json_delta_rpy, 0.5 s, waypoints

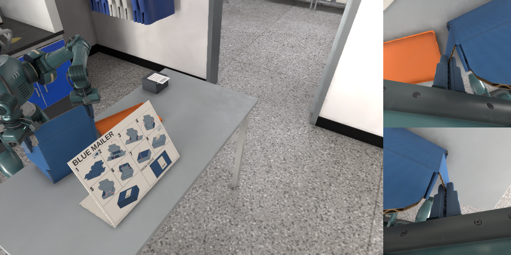R 535 -134 198, 1 0 -100, 57 -82 0, 2. L 552 137 197, 0 0 -100, -65 -76 0, 2. Base. Camera 1485 -365 964, -46 60 -66, 79 61 0

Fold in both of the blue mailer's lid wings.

{"right": {"position": {"x": -10.2, "y": 14.9, "z": -1.6}, "rotation": {"roll": 0.5, "pitch": -1.5, "yaw": -21.0}, "grip": 0.00}, "left": {"position": {"x": -11.2, "y": -14.0, "z": -1.5}, "rotation": {"roll": -1.0, "pitch": -1.6, "yaw": 21.1}, "grip": 0.00}, "base": {"forward": 0.3, "left": 0.2, "turn_left": 0.0}}
